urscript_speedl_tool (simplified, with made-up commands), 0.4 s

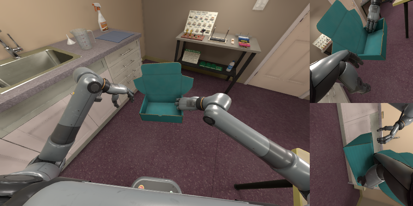R 163 476 391, 5 77 64, -100 0 8, 4, tips 16 39 122, 25 58 124, 6 60 124, -14 61 121. L -168 428 379, 0 100 1, -83 1 -56, 64, tips 17 -7 123, 27 -87 125, 6 -87 125, -16 -87 121. Base. Head 6 49. Camera 1308, 0 75 66, 100 0 0

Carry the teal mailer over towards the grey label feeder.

right: speedl(in_tool([0.000, 0.000, 0.000, 0.00, 0.00, 0.00]), a=5)
right: rq_move(254)
right: set_thumb([0.000, 0.000, 0.000])
right: set_index([0.000, 0.000, 0.000])
right: set_middle([0.000, 0.000, 0.000])
right: set_ring([0.000, 0.000, 0.000])
left: speedl(in_tool([0.000, 0.000, 0.000, 0.00, 0.00, 0.00]), a=5)
left: rq_move(85)
left: set_thumb([0.000, 0.000, 0.000])
left: set_index([0.000, 0.000, 0.000])
left: set_middle([0.000, 0.000, 0.000])
left: set_ring([0.000, 0.000, 0.000])
set_base([0.307, -0.027, -0.450])
set_head([0.00, 0.00])
